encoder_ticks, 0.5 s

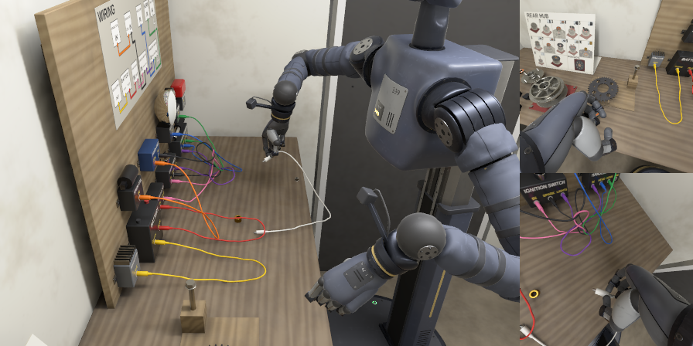R joints 48 67 -66 138 59 -98 149, 353 -246 143, 1 45 -89, 16 -88 -44, 0, tips 18 39 105, 18 60 108, 7 45 63, -10 43 56, -22 42 51. L joints -22 42 35 130 64 -81 41, 382 359 191, 4 -53 -84, -92 -34 17, 10, tips 18 -29 107, 17 -65 108, 7 -43 74, -10 -40 66, -21 -39 59. Torso joints 754. Base. Camera 621 894 781, -17 -84 -51, -98 19 1
2591,2813,1300,3619,2719,936,3746,0,18,39,105,18,60,108,7,45,63,-10,43,56,-22,42,51,1795,2522,2450,3526,2781,1128,2515,10,18,-29,107,17,-65,108,7,-43,74,-10,-40,66,-21,-39,59,754,0,0,2048

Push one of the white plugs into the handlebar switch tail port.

2582,2971,1345,3627,2759,1020,3684,0,20,50,99,19,49,102,7,44,64,-11,42,56,-21,41,51,1795,2522,2450,3526,2781,1128,2515,10,18,-28,106,17,-65,108,7,-43,74,-10,-41,67,-21,-39,60,754,0,0,2048
